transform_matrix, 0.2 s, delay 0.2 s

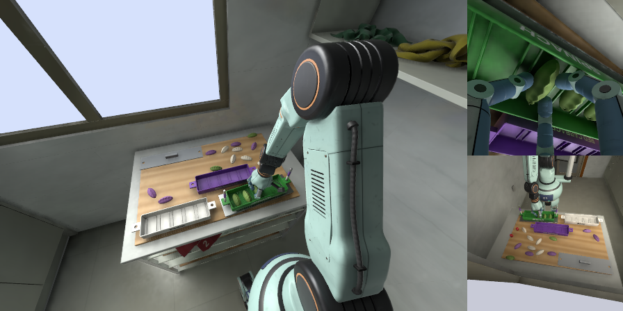R 358 -35 871, 2 10 -99, -4 99 10, 27, tips 0 -23 146, 18 10 145, -17 10 146. Base. Camera 44 185 1552, 62 -21 -76, -32 -95 0
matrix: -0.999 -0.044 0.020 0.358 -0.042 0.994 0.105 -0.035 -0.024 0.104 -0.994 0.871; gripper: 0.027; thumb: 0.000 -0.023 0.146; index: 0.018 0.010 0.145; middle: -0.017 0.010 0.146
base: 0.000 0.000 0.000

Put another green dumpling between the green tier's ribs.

matrix: -0.999 -0.043 0.011 0.358 -0.041 0.993 0.107 -0.034 -0.016 0.107 -0.994 0.869; thumb: 0.000 -0.022 0.145; index: 0.021 0.011 0.146; middle: -0.018 0.008 0.146
